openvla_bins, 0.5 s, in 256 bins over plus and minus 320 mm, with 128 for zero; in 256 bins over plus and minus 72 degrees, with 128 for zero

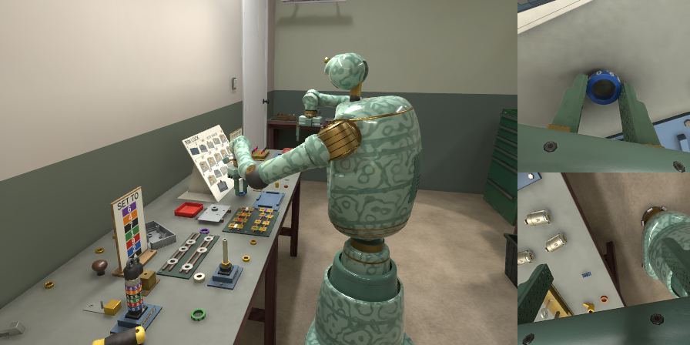R 263 -170 1742, -1 95 30, 92 12 -36, 110. L -79 86 1498, 1 95 30, 76 -20 62, 33. Base. Camera 558, 0 -95 -30

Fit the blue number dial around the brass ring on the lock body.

128 128 128 128 128 128 255 127 116 87 128 94 117 0 128 128 128
